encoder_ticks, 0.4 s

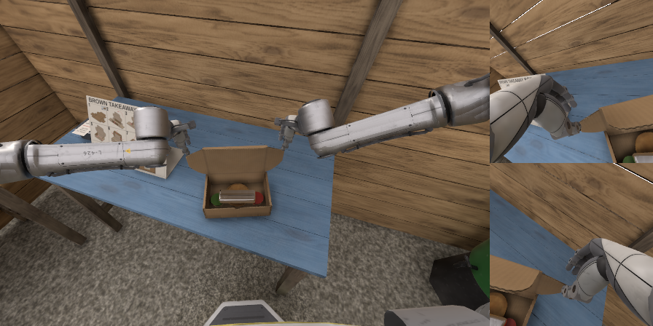R joints 83 60 -108 117 32 -54 118, 657 -169 251, 3 17 -98, 99 -17 0, 32, tips 15 27 134, 25 74 136, 6 74 136, -11 75 131. L joints 60 58 -78 119 32 -71 103, 650 181 251, 4 -17 -99, -97 -25 0, 31, tips 15 -27 134, 25 -75 136, 7 -74 136, -12 -75 131. Torso joints 869. Base. Camera 134 -3 763, 64 -3 -76, -5 -100 0
2996,2725,820,3380,2408,1438,3385,32,15,27,134,25,74,136,6,74,136,-11,75,131,2734,2711,1165,3402,2411,1236,3224,31,15,-27,134,25,-75,136,7,-74,136,-12,-75,131,869,0,0,2048

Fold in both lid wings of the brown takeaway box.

2977,2716,822,3370,2390,1442,3388,32,14,27,134,25,74,136,6,74,136,-11,75,131,2720,2702,1161,3394,2393,1240,3228,31,15,-27,134,25,-75,136,7,-74,136,-12,-75,131,869,0,0,2048
